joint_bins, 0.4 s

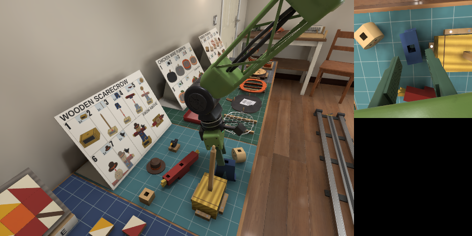R joints 9 45 96 -7 54 -16, 829 -147 86, -27 -5 -96, -20 98 0, 42. Torso joints 653. Camera 739 304 555, 40 -72 -56, -89 -46 -5

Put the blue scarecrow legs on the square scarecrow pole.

128 134 130 127 120 129 103 128
